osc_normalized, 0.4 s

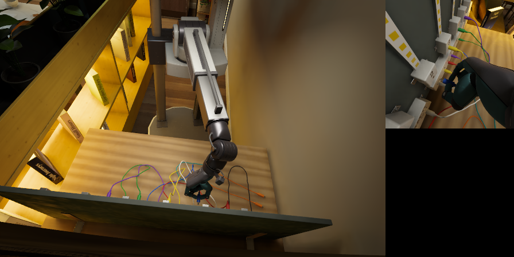R 817 -40 155, 51 18 -84, -18 -93 -31, 0, tips 19 36 104, 20 58 104, 7 33 70, -8 29 64, -17 31 56. Base. Camera 1011 -161 899, -57 15 -81, 12 99 9

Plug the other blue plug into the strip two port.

[0.073, -0.007, 0.002, -0.009, -0.041, 0.038, 1.00, 0.000, 0.009, -0.007, 0.001, -0.015, -0.010, 0.000, 0.000, 0.000, 0.000, 0.000, 0.000, 0.000, 0.000, 0.000, 0.000, 0.000, 0.000]
